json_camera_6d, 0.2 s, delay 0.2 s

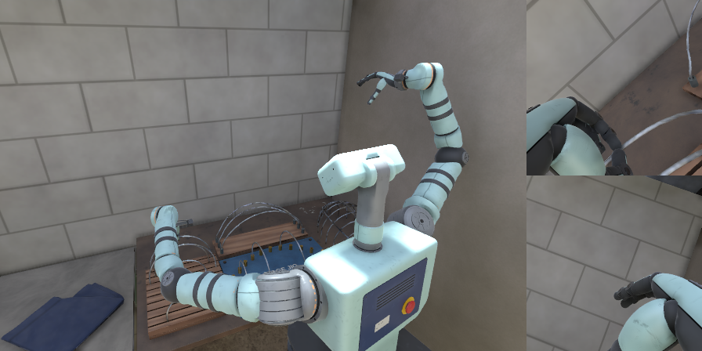R 363 -297 1024, -62 50 60, -17 -83 52, 81, tips 13 -10 103, 18 89 104, 3 90 105. L -345 254 1162, 11 87 47, 35 41 -84, 0, tips 15 -31 90, 16 -44 92, 5 -37 62. Base. Camera 827, 0 -92 -40
{"right": {"position": [0.363, -0.297, 1.024], "rotation": [-0.765, -0.223, -0.604, -0.171, -0.834, 0.525], "gripper": 0.081, "thumb": [0.013, -0.010, 0.103], "index": [0.018, 0.089, 0.104], "middle": [0.003, 0.090, 0.105]}, "left": {"position": [-0.345, 0.254, 1.162], "rotation": [0.929, -0.259, 0.264, 0.353, 0.412, -0.840], "gripper": 0.000, "thumb": [0.015, -0.031, 0.090], "index": [0.016, -0.044, 0.092], "middle": [0.005, -0.037, 0.062]}, "base": [0.000, 0.000, 0.000]}

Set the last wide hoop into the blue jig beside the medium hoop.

{"right": {"position": [0.363, -0.297, 1.024], "rotation": [-0.765, -0.222, -0.604, -0.171, -0.834, 0.524], "gripper": 0.081, "thumb": [0.013, -0.010, 0.103], "index": [0.018, 0.089, 0.104], "middle": [0.003, 0.090, 0.105]}, "left": {"position": [-0.345, 0.243, 1.158], "rotation": [0.929, -0.259, 0.263, 0.353, 0.412, -0.840], "gripper": 0.000, "thumb": [0.018, -0.051, 0.078], "index": [0.020, -0.027, 0.078], "middle": [0.005, -0.037, 0.057]}, "base": [0.000, 0.000, 0.000]}
